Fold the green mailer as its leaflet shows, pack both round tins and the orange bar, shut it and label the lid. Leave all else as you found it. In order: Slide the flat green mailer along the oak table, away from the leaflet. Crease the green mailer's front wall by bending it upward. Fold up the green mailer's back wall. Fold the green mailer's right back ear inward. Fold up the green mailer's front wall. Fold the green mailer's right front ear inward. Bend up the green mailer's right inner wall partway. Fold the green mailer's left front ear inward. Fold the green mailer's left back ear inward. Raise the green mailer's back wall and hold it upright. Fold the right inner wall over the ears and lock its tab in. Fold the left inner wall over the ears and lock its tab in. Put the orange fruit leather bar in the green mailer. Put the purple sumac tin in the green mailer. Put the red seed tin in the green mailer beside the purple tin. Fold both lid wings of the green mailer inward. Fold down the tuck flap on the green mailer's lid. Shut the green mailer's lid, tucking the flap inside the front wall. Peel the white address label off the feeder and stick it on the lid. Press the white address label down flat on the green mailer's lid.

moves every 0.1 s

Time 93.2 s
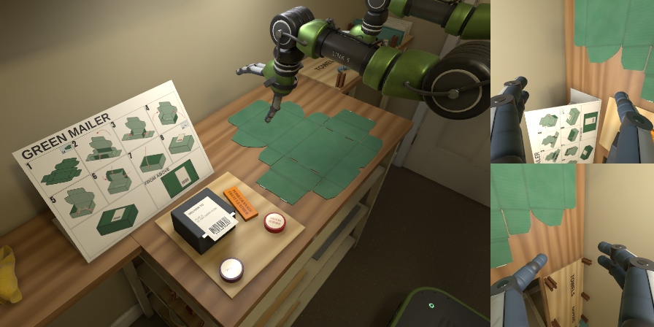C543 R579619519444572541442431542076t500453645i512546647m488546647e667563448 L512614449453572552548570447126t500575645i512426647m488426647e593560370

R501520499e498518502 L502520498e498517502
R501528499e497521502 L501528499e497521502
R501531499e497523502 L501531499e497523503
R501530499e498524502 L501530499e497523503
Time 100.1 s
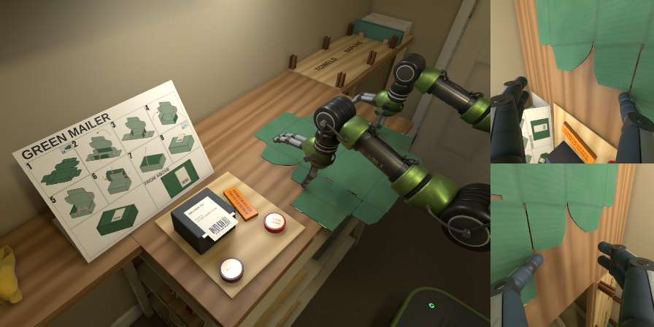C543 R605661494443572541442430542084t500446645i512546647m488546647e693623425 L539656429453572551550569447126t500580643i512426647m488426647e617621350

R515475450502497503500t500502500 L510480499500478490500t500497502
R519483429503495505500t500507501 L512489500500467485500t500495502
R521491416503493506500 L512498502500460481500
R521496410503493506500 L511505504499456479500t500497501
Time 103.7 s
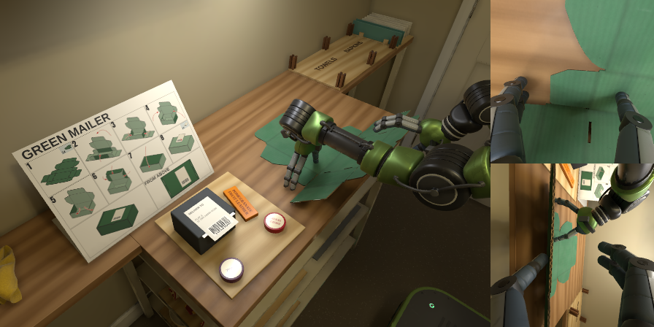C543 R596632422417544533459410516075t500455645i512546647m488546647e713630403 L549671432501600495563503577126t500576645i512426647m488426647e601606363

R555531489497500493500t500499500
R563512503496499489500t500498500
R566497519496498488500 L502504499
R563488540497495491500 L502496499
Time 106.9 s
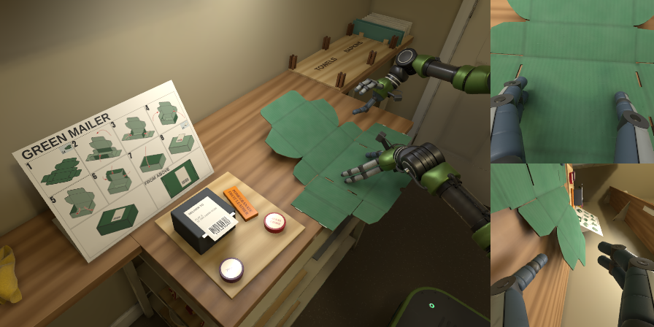C543 R605654505415514449491401489076t500453645i512546647m488546647e690605459 L593670439444569545566505575126t500575646i512426647m488425646e647631321

R498500500 Lm500502501
Lt500500499
hold
hold
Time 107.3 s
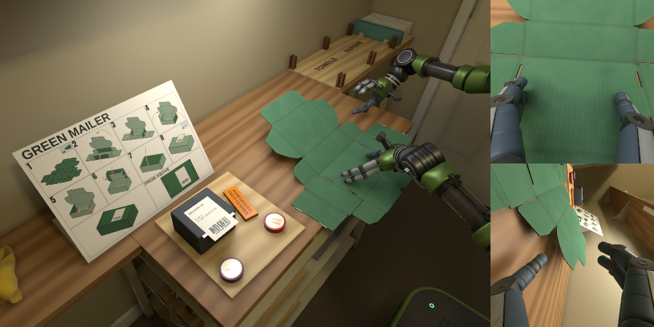C543 R605654505415514449491401489076t500453645i512546647m488546647e690605459 L593670439444569545566505575126t500575645i512426647m488425646e647631321

R480509490502498500500 Lm500503501
R462517480503497501500
R452516468503496501500
R454510462
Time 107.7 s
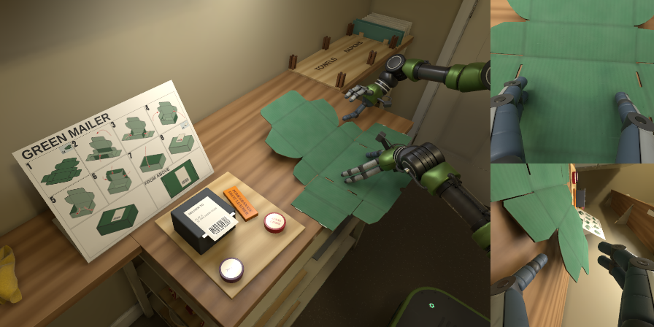C543 R596658501416514447492401487076t500453645i512546647m488546647e684601460 L593670439444569545566505575126t500575645i512426647m488425646e647631321

R458504458
R464501456500498500500 Lt500499501
R479497458503492503500 Lm500504502
R496494462506485506500
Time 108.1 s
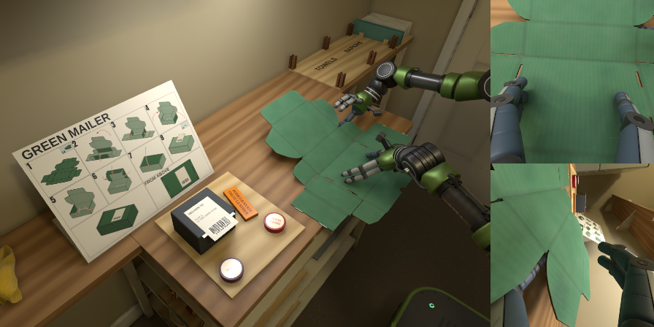C543 R584659487418514444493401485076t500453645i512546647m488546647e680604453 L593670439444569545566505575126t500576645i512426647m488425646e647631321

R508491471510479510500
R513492477511477513500
R513491483512477515500
R513491487512478516500
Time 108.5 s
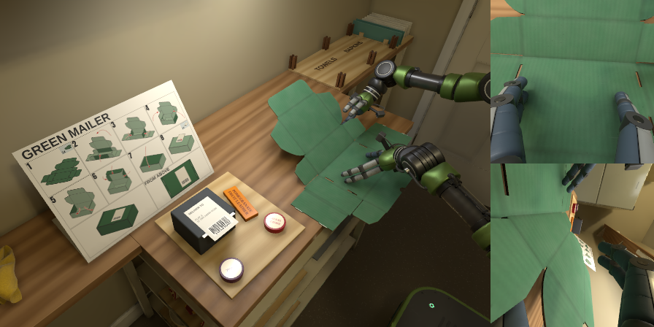C543 R588655478434513426513405472077t500452645i512546647m488546647e680605452 L593670439444569545566505575126t500575645i512426647m488425646e647631321

R516486485512484516500
R521483480512491516500
R527484474513499515500 Lm500505502
R530487470514505515500
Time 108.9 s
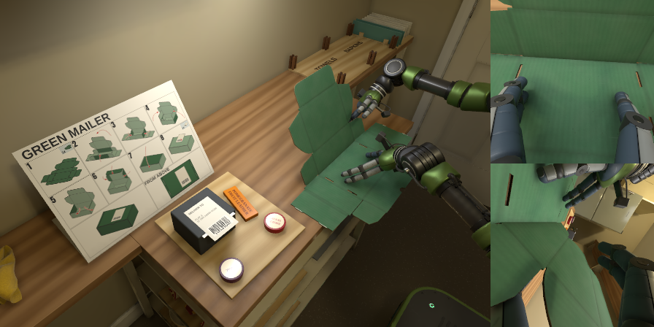C543 R594651472439514422532414460079t500451645i512546647m488546647e686613445 L593670439444569545566505575126t500575645i512426647m488425646e647631321

R529494470515508517500
R527500471515509520500t500503501
R525506474516508523500 Lt500498501
R522509478517505523500t500504501
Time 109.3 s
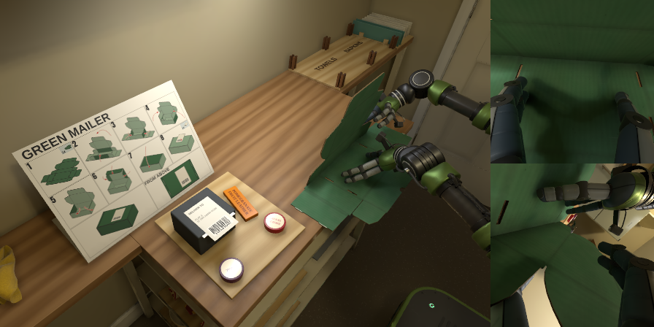C543 R602650465430513429543429444079t500450646i512546647m488546647e702625427 L593670439444569545566505575126t500575645i512426647m488425646e647631321

R515508484512503517500t500505501
R507504492506501508500t500505500
R496499503496500496500t500506500 Lm500506502
R487494511488498486500
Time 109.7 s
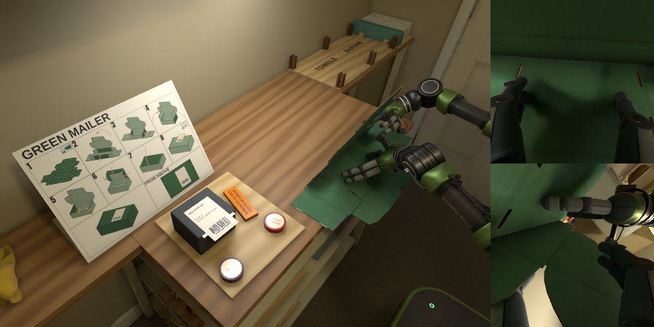C543 R605652462428511432550441437078t500451646i512546647m488546647e707628421 L593670439444569545566505575126t500576645i512426647m488426646e647631321

R479492519483495480500
R475494524481492477500t500505500
R470499528481492477500
R468506531482493478500
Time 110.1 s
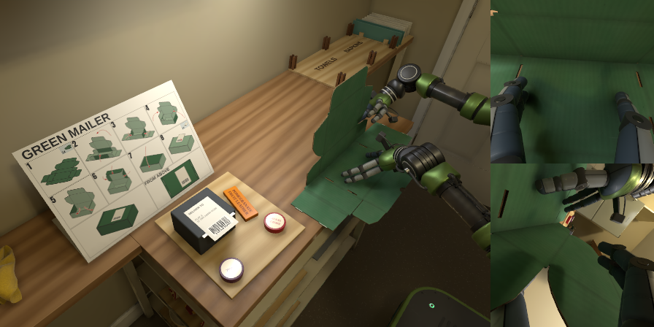C543 R597651470437512424537418456074t500456646i512546647m488546647e695620436 L593670439444569545566505575126t500576645i512426647m488426646e647631321

R477513536486498479500
R490519540492503479500t500500499
R504519535499510478500t500499500 Lt500497501m500506503
R512517526505514477500t500498500
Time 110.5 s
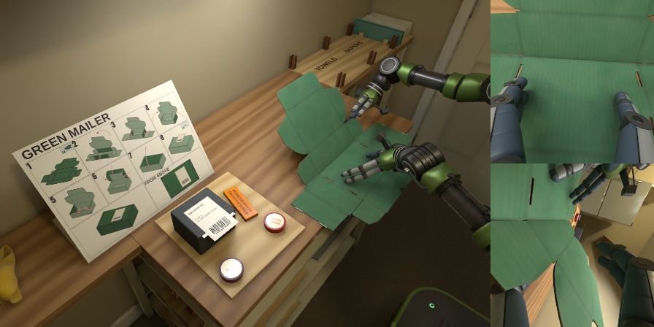C543 R594656481437520425515408463074t500456645i512546647m488546647e682607452 L593670439444569545566505575126t500575645i512426647m488425646e647631321

R518510515508516478500t500497500
R522502507508515480500
R523489495505510486500t500498500 Lm500507502
R521479483
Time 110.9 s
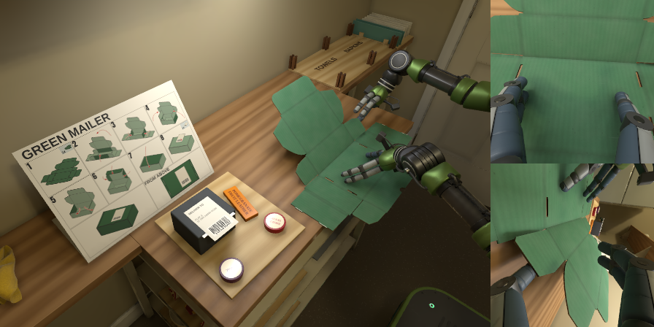C543 R600656483433538437490411456077t500452645i512546647m488546647e688614445 L593670439444569545566505575126t500575645i512426647m488425647e647631321

R512474471500505495500
R501474463499508494500 Lt500497501
R487480460500512491500 Lm500507503
R475488461500516489500t500503500
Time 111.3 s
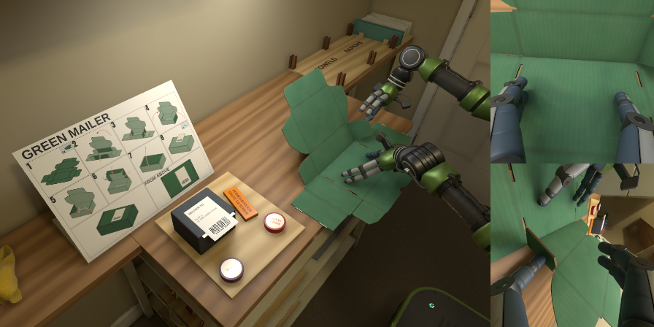C543 R601650474431543442481412457079t500450645i512546647m488546647e693620435 L593670439444569545566505575126t500575645i512426647m488425646e647631321

R465499467499517487500 Lm500508503
R460507475498517486500 Lt500497501
R467509484497512489500t500503501
R480507493
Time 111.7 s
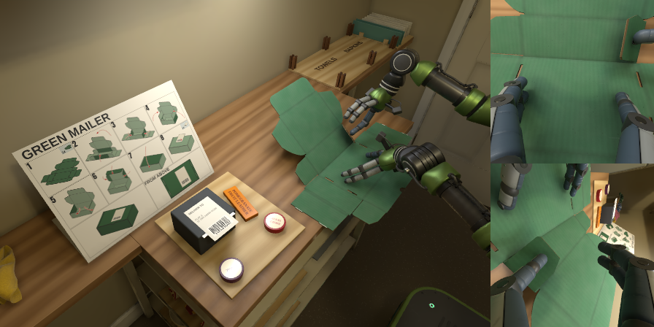C543 R589651465428553455460415464076t500453646i512546647m488546647e688620430 L593670439443569545566505575126t500576645i512426647m488426647e647631322

R505500503500498502500t500502500 Lt500496502
R527492512502490509500
R539491522502485513500
R542494528501485513500t500499500 L501512497
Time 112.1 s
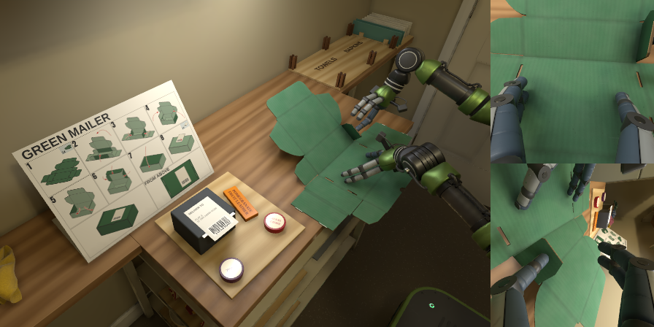C543 R596649469429547448471413460074t500455646i512546647m488546647e691621431 L593670439443569545566505575126t500576645i512426647m488426647e647631321

R545498530498500507500t500498500 L502506497497500497500t500495502m500508503
R548502527494519499500 L502498496495500495500
R553504516491537492500 L498491498490499487500
R555505501490548489500 L492486500483499478500
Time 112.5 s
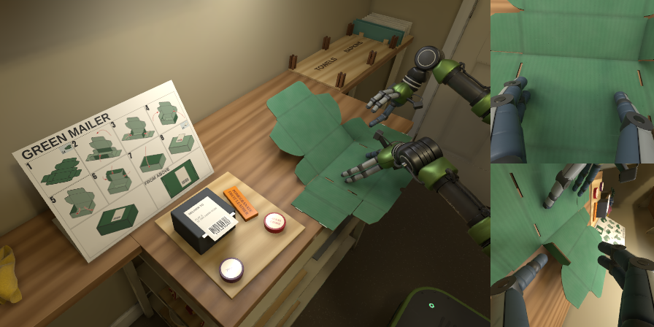C543 R611650477420545461463411472076t500453646i512546647m488546647e700624429 L593670439449576540566505575126t500573646i512426647m488430648e646631323

R557506473490552492500 L483485505478498471500
R556506446491552496500 L477489508475498467500t500502499m500498499
R555506425493550500500 L477498508476499469500t500503499m500494498
R553505415494548502500 L481506506480499475500t500503499
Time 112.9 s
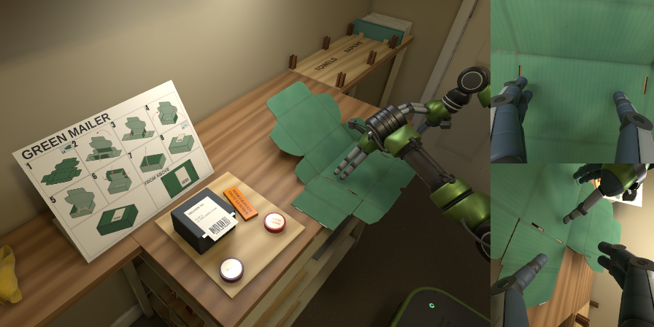C543 R629652462413548507452412506076t500453646i512546647m488546647e722631402 L587668441478596516566502575126t500574646i512426647m488429648e634627343

R546509417495542502500 L488513503487500484500m500496498
R537516424496537503500 L494517501t500501500m500498499
R523530436497530503500 L499517500
R504549447498522502500
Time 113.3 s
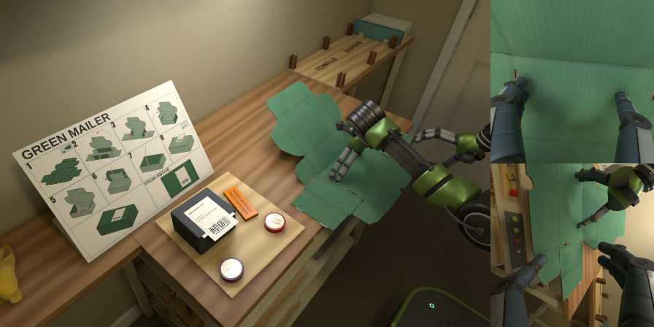C543 R639658439421547539461412527076t500453646i512546647m488546647e753624387 L586671441488599509566501575126t500575646i512426647m488426646e627623352

R492555461499514501500 L500513499
R489541477
R493522489
R497508496499501500500 Lt500501499
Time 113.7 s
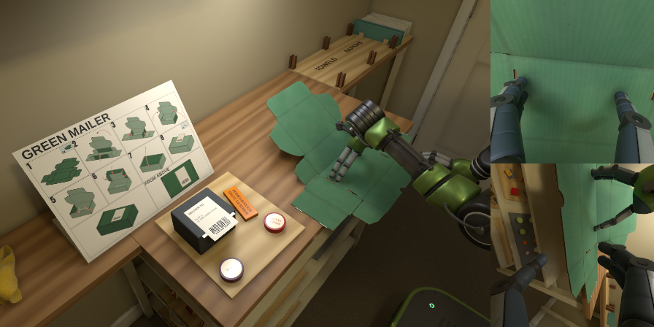C543 R637671431425547546464412531076t500453646i512546647m488546647e757623396 L586671442489599509566501575126t500575646i512426647m488425646e627623352

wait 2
R499500501500500500500 Lm500502501
hold
Lt500501500
R499500500 Lm500503502
hold
R493500504
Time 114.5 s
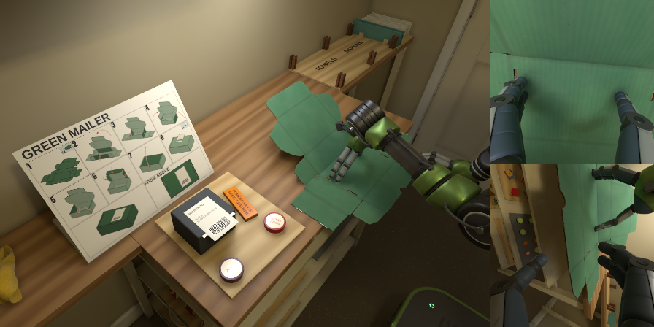C543 R637671431425547546465412531076t500453646i512546647m488546647e757623396 L586671442489599508566501575126t500575645i512426647m488425646e627623352

R482499511 Lt500502500
R474494516 Lm500503501
R475486515499501500500
R482477512499502500500 Lt500502499m500503501
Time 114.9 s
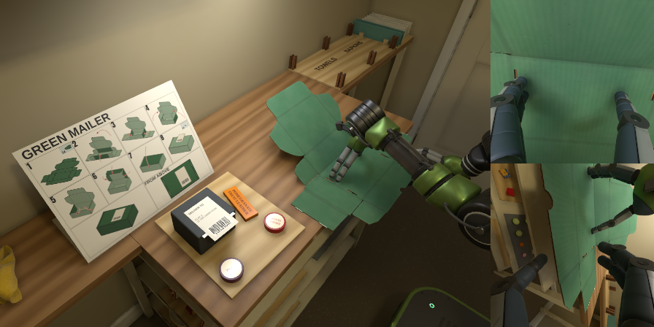C543 R631669434425547546465412532076t500453646i512546647m488546647e750626396 L586671441489599508566501575126t500575646i512426647m488426647e627623352

R489471509498503501500 Lm500503501
R492468508498503501500 L500513499500500500500
R490466509498503501500 Lt500501499
R487467512498503500500 Lm500504501
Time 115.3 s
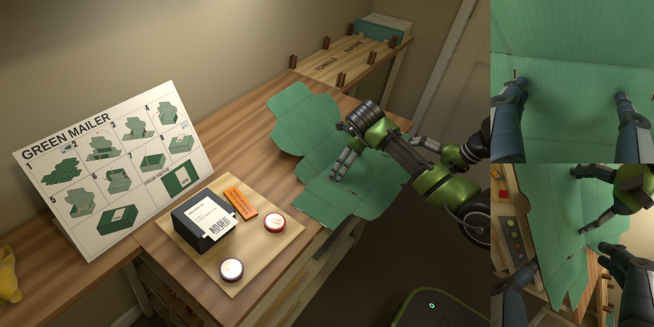C543 R628661437426547547466412534080t500450645i512546647m488546647e746627396 L586671441489599508566501575126t500575646i512426647m488425646e627623352

R482469515496503498500t500505500
R478474519495502497500
R474480522495502496500t500509501 Lm500505502
R472486524495502496500t500510501
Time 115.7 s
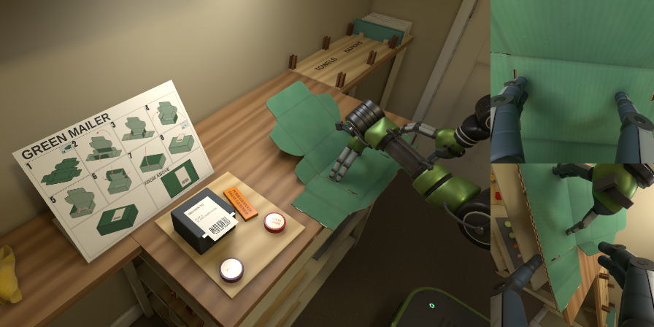C543 R623652442428552547465415540082t500447645i512546647m488546647e735630398 L586671442489599508566501575126t500575645i512426647m488425646e627623352

R470492525494502496500t500511501 Lm500505503
R470499526494501496500t500511500 L500512498500500500500
R470506526494501496500
R474509523496501497500t500510500
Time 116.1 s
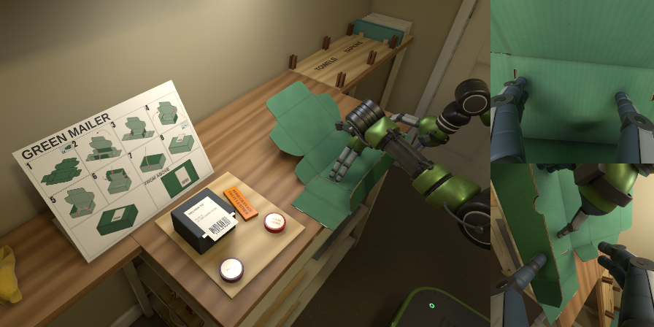C543 R614651450432558544461420546077t500452645i512546647m488546647e721631403 L586671442489599508566502575126t500575645i512426647m488425647e627623352

R481509517497501498500 Lm500505502
R494504505500500500500
R512495489503500502500t500503500
R528493474507499505500t500501500 Lm500505502
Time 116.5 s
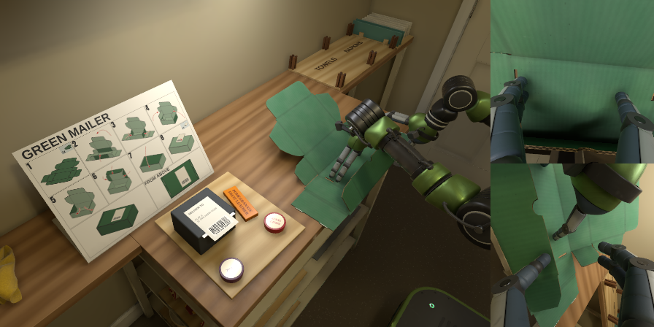C543 R611652452433560543460421547070t500459645i512546647m488546647e717631404 L585671442489599508566502575126t500576645i512426647m488426647e627623352

R541499464509498507500t500499500
R547509470508497508500t500497500 Lm500506502
R548517492503494505500t500496500
R544521519496491502500t500495500
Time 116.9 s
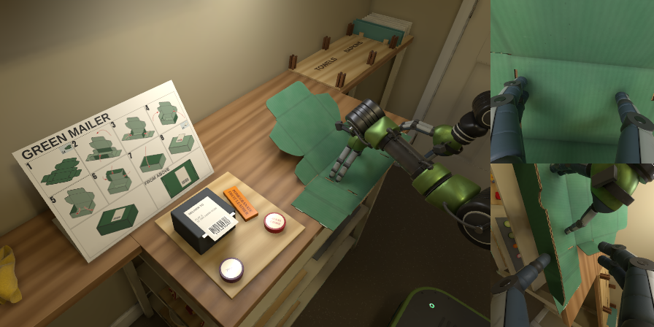C543 R625653443428552546465415540072t500457645i512546647m488546647e737629397 L585671442488599508566502575126t500576645i512426647m488426646e627623352

R538521542490488498500t500496500
R525514551487486497500t500497500 Lt500500501
R506502549488486498500
R487492539491484499500
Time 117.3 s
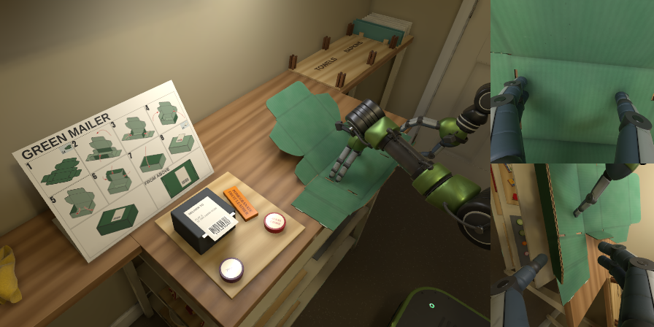C543 R634658455424557531458420543076t500453645i512546647m488546647e732630393 L585671442489599508566502575126t500576645i512426647m488426646e627623352

R473486527494482501500
R466484515496479502500 L501513498t500499500
R465486504499476504500
R467488495501474505500 Lm500506503
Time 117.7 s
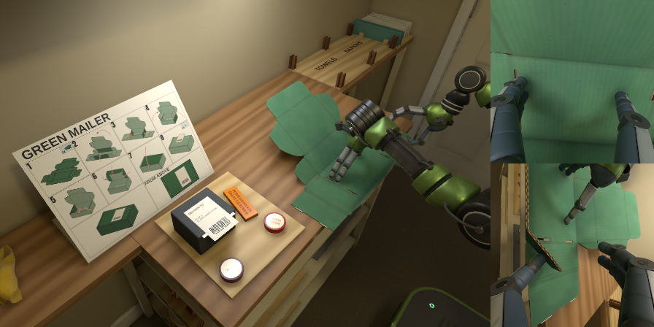C543 R625654463418557508450422538079t500451645i512546647m488546647e719631405 L585671442489599508566501575126t500575646i512426647m488425646e627623352

R472492488502473506500
R476494483503473507500t500503501
R481497479504473507500 Lm500507503
R484499477504473507500t500503501
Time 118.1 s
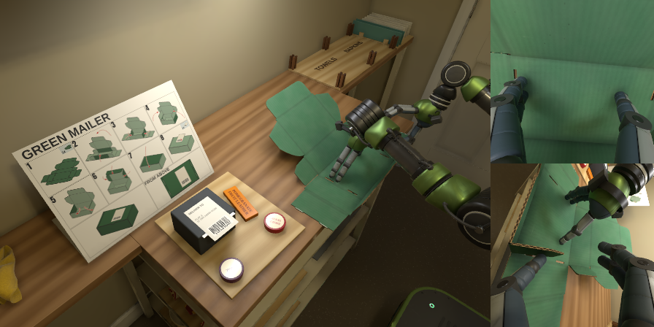C543 R617651458416551484447418519077t500452646i512546647m488546647e713630411 L586671442489599508566501575126t500575646i512426647m488425647e627623352

R488500476504473508500t500503500 Lt500500499
R491502477504473508500
R495503477504473508500t500501499 Lm500508503
R498504479504475508500
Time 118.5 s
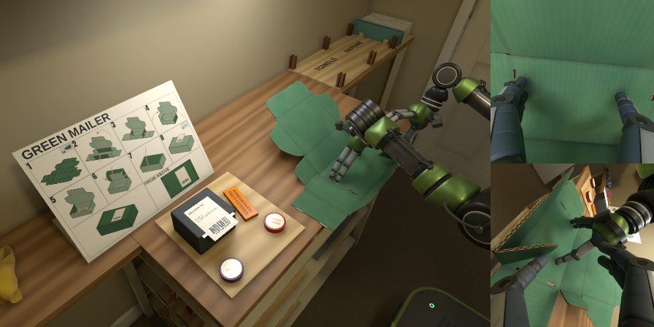C543 R614651451419546464450413502075t500454646i512546647m488546647e710629413 L586671442489599508566502575126t500575645i512426647m488425647e627623352

R500504481503478507500 Lt500500501
Rt500499500 Lm500508502
R500500498500498501500t500498500
R500499508498510497500 Lm500508502
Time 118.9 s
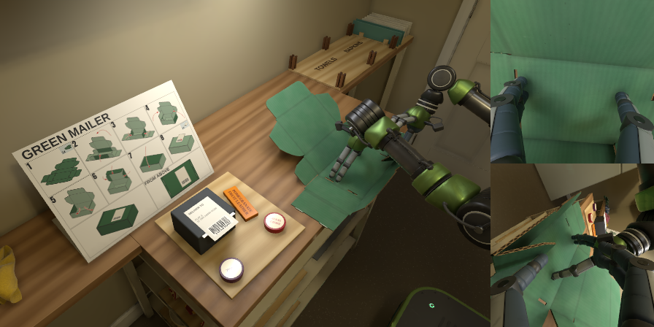C543 R614652445426542448457410488075t500454645i512546647m488546647e709629414 L585671442489599508566502575126t500576645i512426647m488426646e627623352

R500497515497519494500t500498500 Lm500508503
R501497520496524492500
R504498521496526492500 Lt500499501
R507499522496527492500
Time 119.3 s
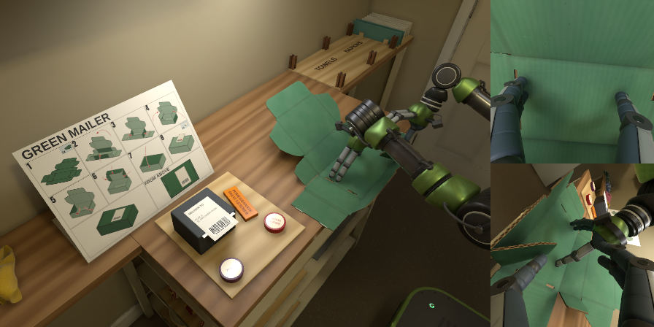C543 R614651451419546465450413503076t500453645i512546647m488546647e711630413 L585671442489599508566501575126t500576645i512426647m488425646e627623352

R510500522496527492500t500499500
R513500524496526493500 Lt500499500
R517501525496525493500t500499500 Lm500509504
R523503527495526494500
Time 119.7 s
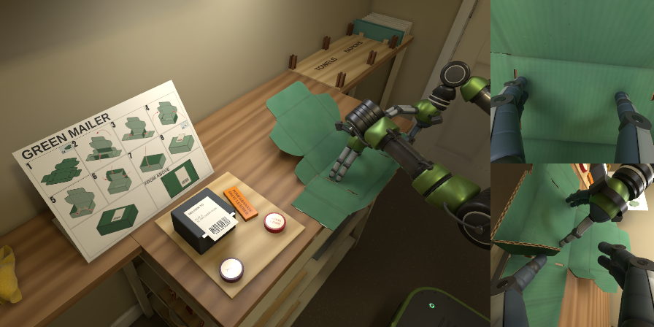C543 R618652459415552487447418522077t500452645i512546647m488546647e714630410 L585671442489599508566501575126t500575645i512426647m488425646e627623352

R532505529493529496500t500501500
R541507529490533498500 Lt500499500
R547509528488537500500
R550513526486539502500
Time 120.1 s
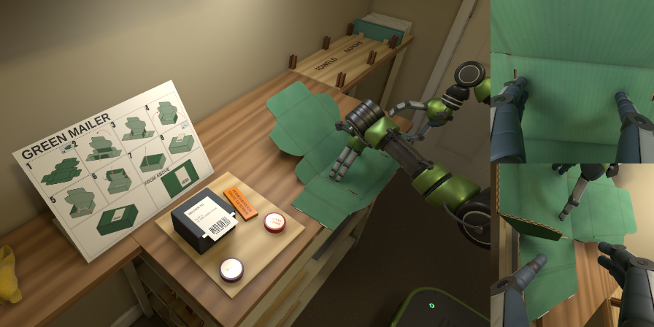C543 R630653469417555511456423547076t500453645i512546647m488546647e720631405 L586671442489599508566502575126t500575645i512426647m488425647e627623352

R551518523484539505500 Lt500498501m500510503
R552523519483538507500
R553529515482537509500
R545527511484531509500
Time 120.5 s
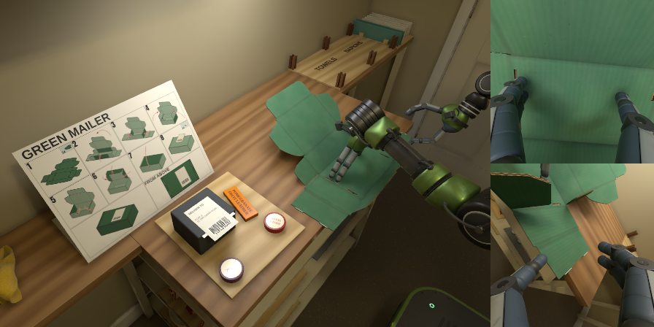C543 R647660476423554536487433573076t500453645i512546647m488546647e726630393 L586671442489599508566502575126t500576645i512426647m488425646e627623352

R530519506489521507500 Lm500511504
hold
Lt500498502
hold
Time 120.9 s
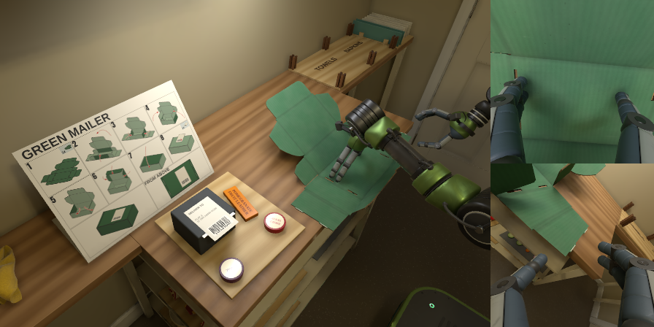C543 R655665478427553544505440580076t500453645i512546647m488546647e727629387 L585671442489599508566502575126t500576645i512426647m488425646e627623352

hold
Lt500497501
Lm500511504
hold
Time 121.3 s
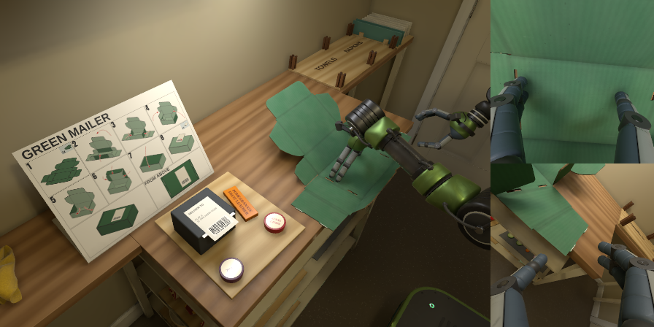C543 R655665478427553544505440580076t500453645i512546647m488546647e727629387 L586671442489599508566501575126t500575646i512426647m488425646e627623352

R499501501
hold
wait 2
R495513507 Lm500512505
R489524514500499500500
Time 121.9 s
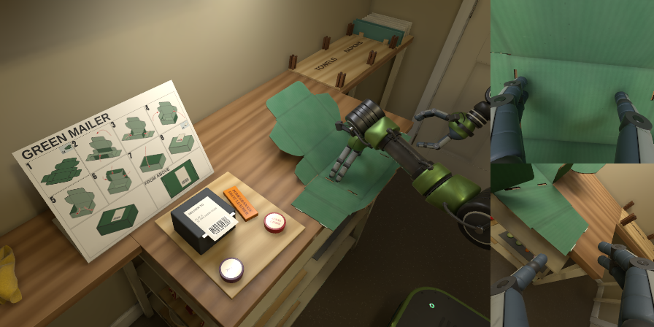C543 R654667479427553544505440580076t500453645i512546647m488546647e727629388 L586671442489599508566501575126t500575646i512426647m488425647e627623352

R481524519
R477515521 Lm500512504
R477501521497502501500
R481490518494504502500
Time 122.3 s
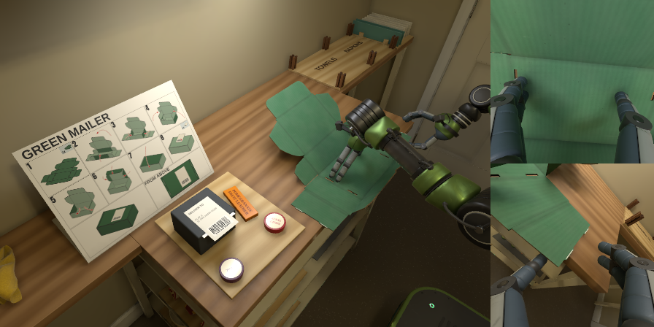C543 R648671485427553544506441581076t500453645i512546647m488546647e724630396 L586671442489599508566502575126t500575646i512426647m488425647e627623352

R489480514489508504500 Lm500513504
R497473508485511506500 Lt500497501
R501468503481513508500t500499500
R501467499479514509500 Lm500513504
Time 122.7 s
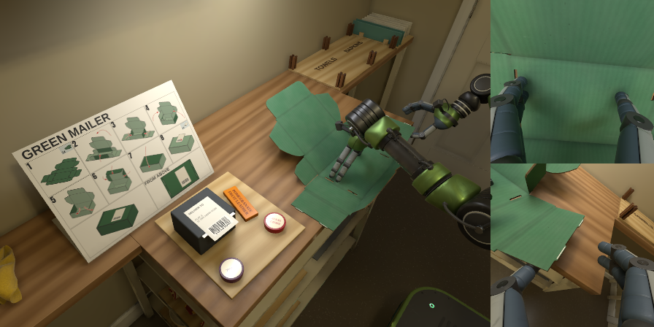C543 R646664488428555544517453587077t500452645i512546647m488546647e722631400 L586671442489599508566502575126t500575645i512426647m488425647e627623352

R498467495478515509500
R495468491478516509500
R491470486478516509500t500501501
R487472482479516509500
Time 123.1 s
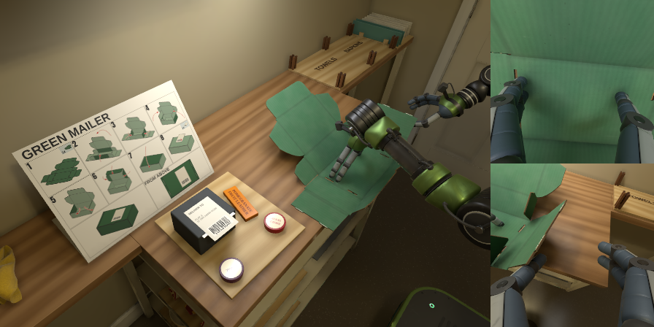C543 R645652485430558542538481590077t500452646i512546647m488546647e723631399 L586671442489599508566502575126t500575645i512426647m488425646e627623352

R483475478479516509500
R480477474479517509500t500501500 Lm500514504
R477482469479517509500 Lt500496501
R474486465479517509500
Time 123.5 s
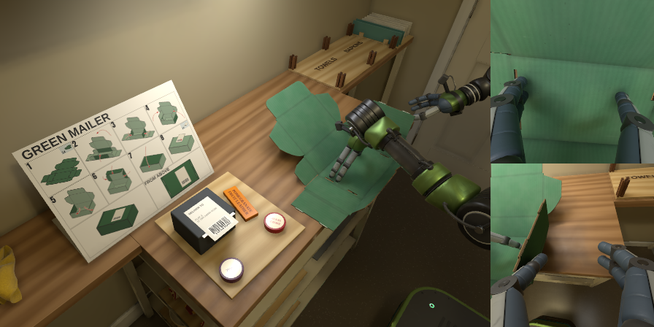C543 R639645477433561541556505583076t500453646i512546647m488546647e725630395 L585671442489599508566502575126t500576645i512426647m488425646e627623352

R472491461480516508500
R471495461481515508500t500500499 Lt500496502
R477498468485512506500t500499499
R485500480 Lm500515505
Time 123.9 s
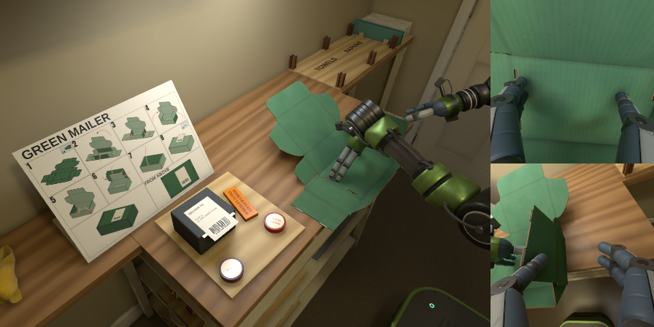C543 R631644466434564540566524571075t500454645i512546647m488546647e731629390 L585671442489599508566502575126t500576645i512426647m488425646e627623352

R500501501501499500500
R512502519511491496500t500498500
R521502532517486494500 Lt500495502
R524503537520483492500 Lt500495503
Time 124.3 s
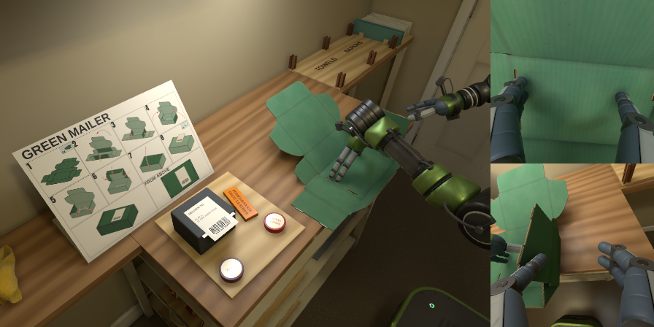C543 R634644471433562541561515578077t500453645i512546647m488546647e729630391 L585671442489599508566502575126t500576645i512426647m488425646e627623352

R525508536520483491500t500499500
R524513534521483491500 Lm500515506
R523518531521483491500
R522521528520484491500
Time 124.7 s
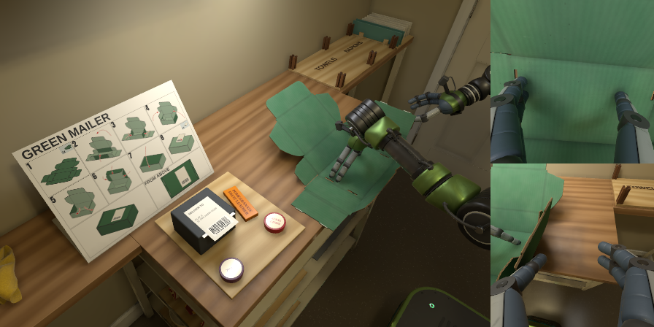C543 R642648481431559542545490589077t500452645i512546647m488546647e724630397 L586671442489599508566501575126t500575646i512426647m488426647e627623352

R524522519514488492500
R528520507507492492500t500500501
R532515491500496491500
R531507477496499490500t500501500 L500511497t500495501m500516504
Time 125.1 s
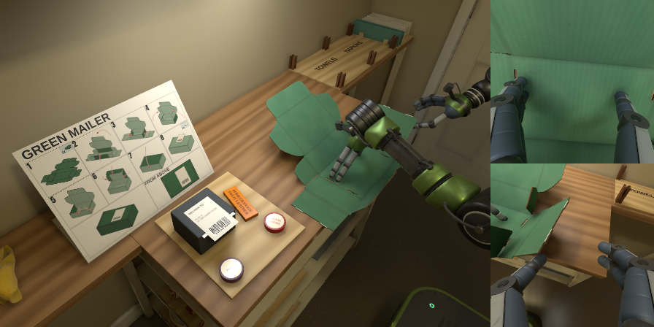C543 R651654483432562540535480591077t500452646i512546647m488546647e723631398 L586671442489599508566501575126t500575646i512426647m488426647e627623352

R513494466491505488500 L500501494
R492480461487512488500 L499488491
R474470458484516487500 L499469487
R466465457484518488500 L498450483t500497501m500509502
